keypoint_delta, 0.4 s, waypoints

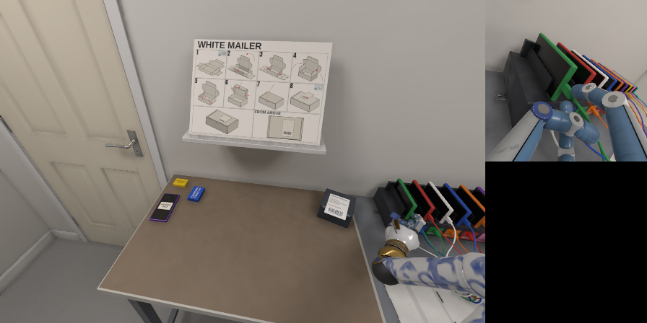R 581 610 488, 70 0 71, 71 -1 -70, 24, tips 0 29 102, 14 8 146, -14 8 147. Base. Camera 720, 0 60 80, 100 0 0

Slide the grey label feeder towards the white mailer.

R488500496t500500500i500500500m500500500 B500500500
